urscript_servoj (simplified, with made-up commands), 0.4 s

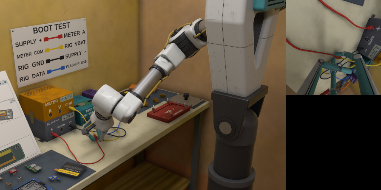R joints 60 18 -113 94 24 -86 129, 569 -62 8, 51 -32 -80, 69 -41 60, 40, tips 0 53 154, 12 6 199, -11 6 200. Torso joints 495. Base. Camera -296 766 646, 57 -74 -36, -79 -62 1
servoj([1.0414, 0.3195, -1.9643, 1.6453, 0.4240, -1.5080, 2.2585])
rq_move(196)
set_thumb([0.000, 0.053, 0.154])
set_index([0.012, 0.006, 0.199])
set_middle([-0.011, 0.006, 0.200])
set_torso([0.495])
set_base([0.000, 0.000, 0.0000])

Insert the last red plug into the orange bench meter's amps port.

servoj([1.0428, 0.3225, -1.9621, 1.6387, 0.4239, -1.4987, 2.2525])
rq_move(195)
set_middle([-0.012, 0.007, 0.199])
